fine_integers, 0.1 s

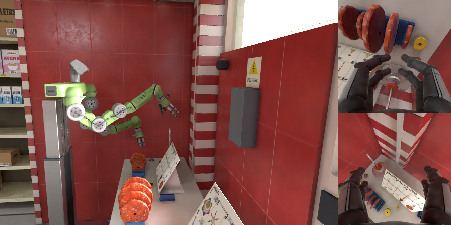R 740 79 554, 50 41 -76, 63 -78 0, 126, tips 18 -74 147, 18 74 147, -18 74 147, -18 -74 147. L 509 319 188, 21 -14 -97, -18 97 -18, 23, tips 18 22 145, 18 -17 145, -18 -16 145, -18 16 145. Base. Camera 538 -1669 864, 11 98 -17, 99 -11 1
73984,7943,55393,-25922,-9200,-9447,12610,1842,-7389,14665,1842,7370,14671,-1842,7370,14671,-1842,-7373,14670,50870,31863,18759,-2896,29186,-2377,2279,1837,2167,14545,1842,-1712,14490,-1842,-1577,14503,-1842,1573,14479,0,0,0

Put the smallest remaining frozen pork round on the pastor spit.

74003,7954,55396,-25921,-9194,-9451,12610,1842,-7381,14668,1842,7362,14675,-1842,7362,14675,-1842,-7362,14675,48076,32589,18606,-1220,30416,-3054,1877,1837,1916,14564,1842,-1795,14581,-1842,-1610,14550,-1842,1665,14555,-3,4,-2
